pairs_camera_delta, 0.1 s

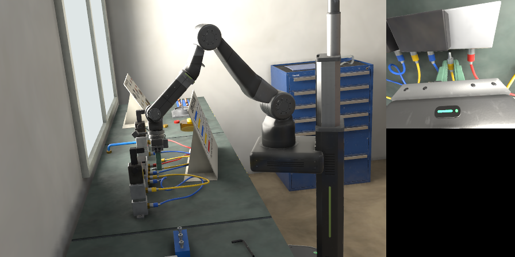R -140 159 1843, 8 99 8, -7 -8 99, 14. Base. Camera 678, -8 -96 -27

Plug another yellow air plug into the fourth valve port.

position x=-8 y=+0 z=-1 rotation rx=+0.0 ry=+0.1 rz=-0.2 grip=-14 | base forward=+0 left=+0 turn_left=+0.0
